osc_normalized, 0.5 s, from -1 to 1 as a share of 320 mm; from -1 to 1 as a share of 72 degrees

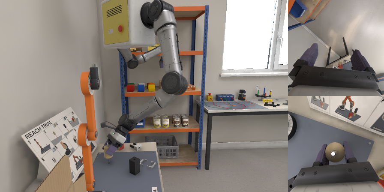R -258 -142 75, -66 12 -74, 17 99 0, 40. L 543 187 455, 0 0 -100, 0 -100 0, 94. Base. Camera -658 -903 536, 64 74 -21, 76 -65 -2

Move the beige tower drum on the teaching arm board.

[0.000, 0.000, -0.113, 0.000, 0.000, 0.000, -0.33, 0.000, 0.000, 0.000, 0.000, 0.000, 0.000, -1.00, 0.000, 0.000, 0.000]
